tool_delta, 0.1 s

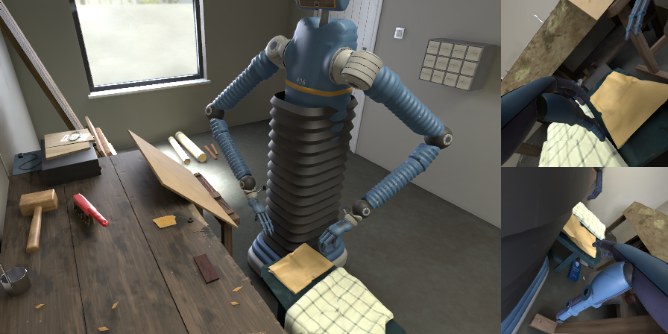R 68 1120 1390, 8 99 -10, 43 -12 -89, 116, tips 16 -20 141, 26 152 119, 4 172 118, -17 156 119. L 379 1062 1156, -22 97 -11, 87 25 44, 67, tips 15 0 143, 23 -83 143, 6 -82 142, -10 -83 137. Camera 1569, 0 48 88, 100 -1 0

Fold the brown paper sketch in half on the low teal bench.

R504482492499500500500t500500500i500500500m500500500r500499500 L500507474518498498519t500511499i500489500m500489500r500489500
